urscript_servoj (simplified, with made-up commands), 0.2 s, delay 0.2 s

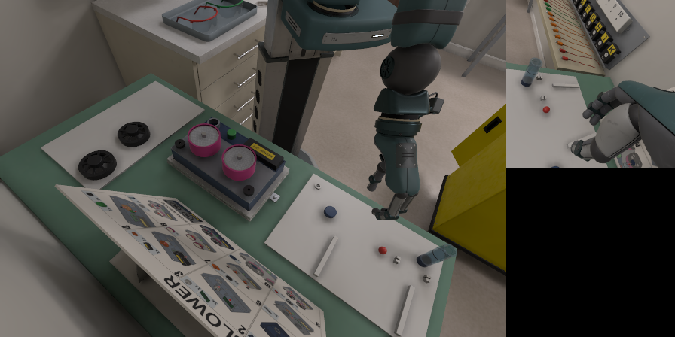R joints 13 33 121 -10 -1, 567 -100 157, -1 -1 -100, 98 -21 -1, 37, tips 15 21 124, 24 73 125, 6 73 125. Torso joints 738. Base. Camera 716 -421 563, -54 20 -81, 26 96 6
servoj([0.2222, 0.5694, 2.1113, -0.1759, -0.0162])
rq_move(157)
set_thumb([0.015, 0.021, 0.124])
set_index([0.024, 0.073, 0.125])
set_middle([0.006, 0.073, 0.125])
set_torso([0.738])
set_base([0.000, 0.000, 0.0000])

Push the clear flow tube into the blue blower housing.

servoj([0.0644, 0.6711, 1.9009, -0.0723, -0.0059])
rq_move(156)
set_thumb([0.016, 0.020, 0.124])
set_base([0.000, 0.000, 0.0003])
